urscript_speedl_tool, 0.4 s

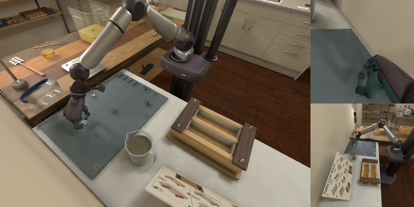R -300 603 382, 0 100 0, -22 -1 -98, 10, tips 17 26 106, 18 59 108, 6 44 66, -10 41 59, -21 40 54. Base. Camera 625, 4 76 65, 100 -5 0

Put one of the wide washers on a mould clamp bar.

speedl(in_tool([0.000, 0.000, -0.001, 0.00, 0.00, 0.00]), a=5)
rq_move(234)
set_thumb([0.000, 0.000, 0.000])
set_index([0.000, 0.000, 0.000])
set_middle([0.000, 0.000, 0.000])
set_ring([0.000, 0.003, 0.003])
set_little([0.000, 0.000, 0.000])
set_base([0.000, 0.000, 0.000])
